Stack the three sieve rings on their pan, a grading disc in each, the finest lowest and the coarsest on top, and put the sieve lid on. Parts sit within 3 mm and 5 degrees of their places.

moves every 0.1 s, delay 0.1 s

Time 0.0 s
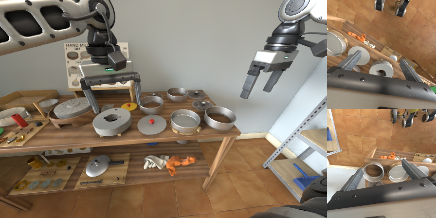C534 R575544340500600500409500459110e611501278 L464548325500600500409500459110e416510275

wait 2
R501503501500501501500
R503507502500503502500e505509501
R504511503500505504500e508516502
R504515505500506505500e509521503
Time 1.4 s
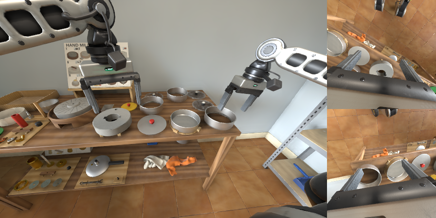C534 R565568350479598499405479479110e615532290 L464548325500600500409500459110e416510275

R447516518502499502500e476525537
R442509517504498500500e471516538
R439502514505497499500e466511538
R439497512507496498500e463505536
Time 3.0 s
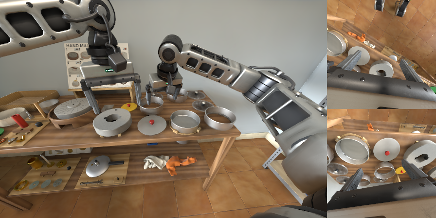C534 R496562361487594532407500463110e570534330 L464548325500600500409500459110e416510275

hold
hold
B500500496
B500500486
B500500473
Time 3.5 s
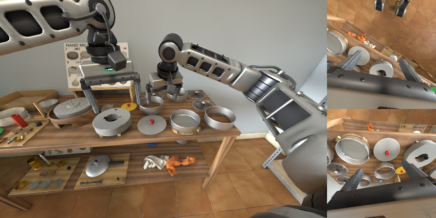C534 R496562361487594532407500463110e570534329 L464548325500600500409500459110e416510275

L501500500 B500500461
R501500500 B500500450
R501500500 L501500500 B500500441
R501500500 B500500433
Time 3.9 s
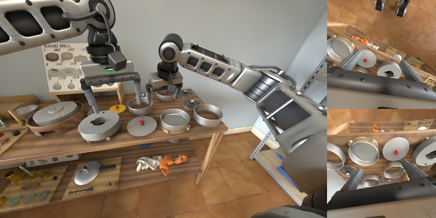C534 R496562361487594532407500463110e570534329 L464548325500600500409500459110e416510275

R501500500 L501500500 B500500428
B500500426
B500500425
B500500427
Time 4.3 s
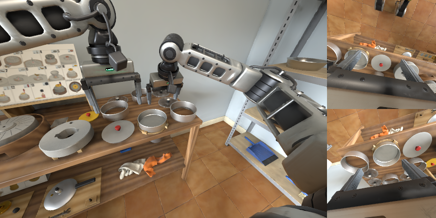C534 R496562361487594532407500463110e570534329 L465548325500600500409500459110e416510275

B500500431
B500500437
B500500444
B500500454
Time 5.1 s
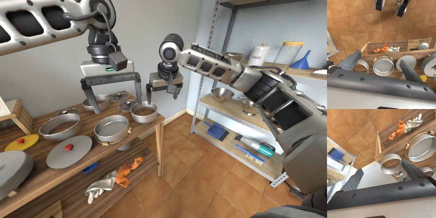C534 R496562361487594532407500462110e570534329 L465548325500600500409500459110e416510275

B517500501
B530500500
R499502502 B542500499
L500501501 B551500499
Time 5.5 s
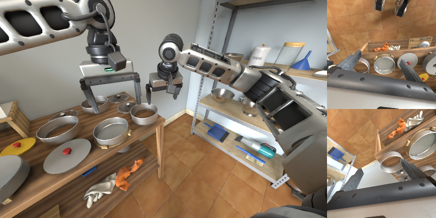C534 R496562361487594532407500462110e570534330 L464548325500600500409500459110e416510275

B558500499
B561500500
B562500500
B560500500
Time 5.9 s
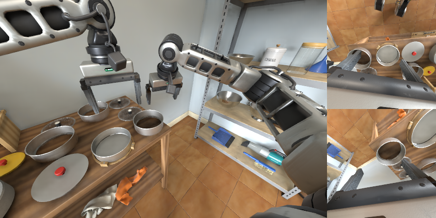C534 R496562361487594532407500462110e570534329 L464548325500600500409500459110e416510274

B555500499
B547500499
B537500500
B525500500
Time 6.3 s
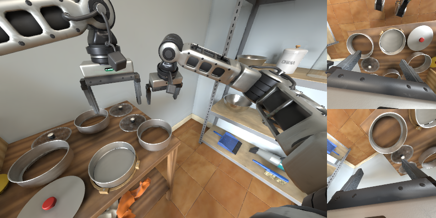C534 R496562361487594532407500463110e570534329 L464548325500600500409500459110e416510274

B513500500
hold
hold
hold
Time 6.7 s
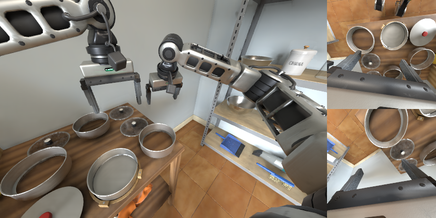C534 R496562361487594532407500463110e570534329 L464548325500600500409500459110e416510274

hold
hold
hold
R501502500499500500460
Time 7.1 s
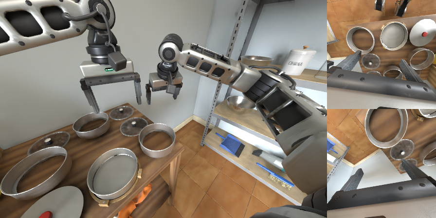C534 R496562361487594532407500462110e570534329 L464548325500600500409500459110e416510275

R505512498497499498460
R510524496493497497460
R515536495489496495460
R518544494487496494460
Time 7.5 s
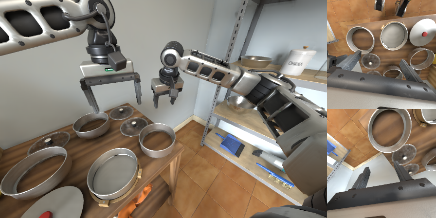C534 R499569360489596524408500460052e571536329 L464548325500600500409500459110e416510275

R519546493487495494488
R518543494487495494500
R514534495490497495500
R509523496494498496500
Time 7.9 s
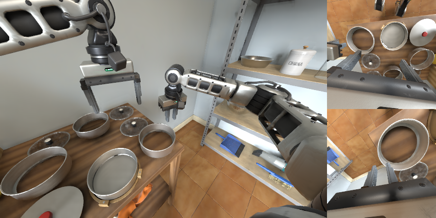C534 R507589357498600505411500454026e574543328 L464548325500600500409500459110e416510275

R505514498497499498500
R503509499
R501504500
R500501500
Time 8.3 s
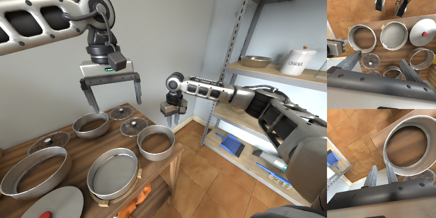C534 R509594356500600500412500453026e575546327 L464548325500600500409500459110e416510274

hold
hold
R497499493
R495497486e501497500
R495498485e501497500
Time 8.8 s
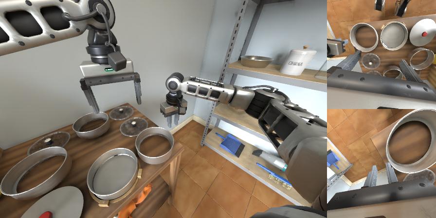C534 R508594355500600501412500453026e575546327 L464548325500600500409500459110e416510274

R496499489e501498500
R498501493
R499502496
hold
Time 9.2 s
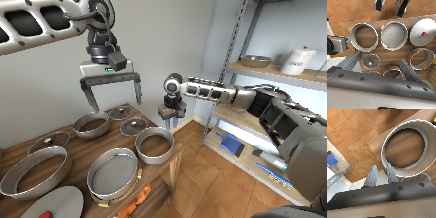C534 R507594350500600501412501453026e575545327 L464548325500600500409500459110e416510275

R499501500
hold
hold
R500515499
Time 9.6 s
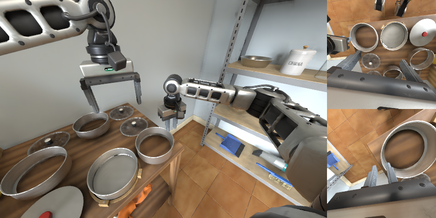C534 R506594350500600501412500453026e575546327 L464548325500600500409500459110e416510275

R500528499
R501528499
R500520500
R500512500
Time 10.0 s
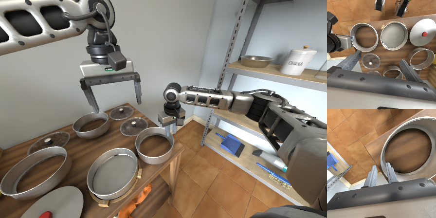C534 R506603349500600500412500453026e575549326 L464548325500600500409500459110e416510274

R500506500500499500474
R500503500
hold
hold
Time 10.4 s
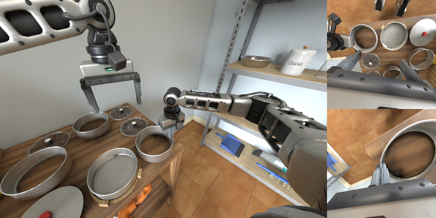C534 R506607349500600501412500452002e575551326 L464548325500600500409500459110e416510275

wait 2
R500498500
R501489500
R500477500
R499464500
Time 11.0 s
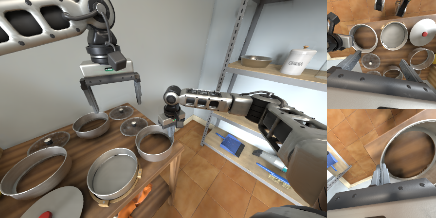C534 R507604349501600501412501452002e575550326 L464548325500600500409500459110e416510274

R499456500
R500455499
R500459499e497480503
R500468500e498484502
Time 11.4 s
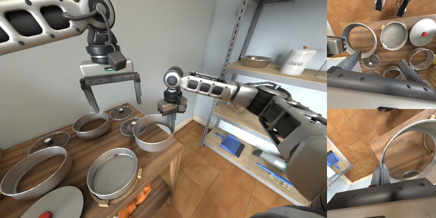C534 R506585349500600501412501452002e574544327 L464548325500600500409500459110e416510275

R500479500
R500487500
R500492501
R500496500
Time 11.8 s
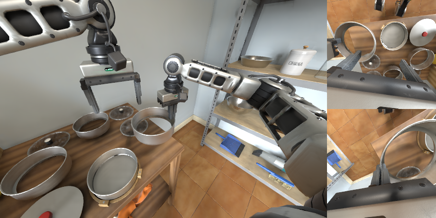C534 R506577349500600501412501452002e574539328 L464548325500600500409500459110e416510275

hold
R500499500499501501500
hold
R500500500
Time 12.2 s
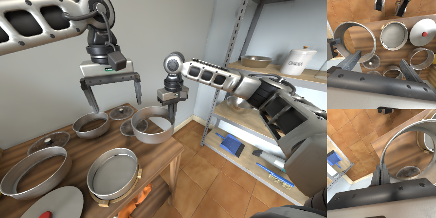C534 R507576349500600500412500453002e573539328 L464548325500600500409500459110e416510275

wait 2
B499500502
B499500510
B500500520
R499500500500499500500 B501500531
